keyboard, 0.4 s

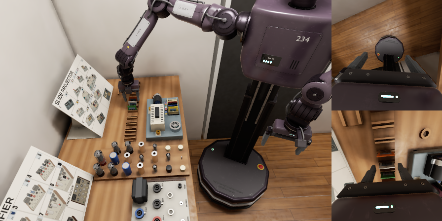R -233 794 853, 0 100 0, 100 0 3, 64. L 410 667 424, 0 100 0, -93 0 37, 110. Base. Camera 864, -3 73 69, 100 4 0

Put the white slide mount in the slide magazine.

R> f21
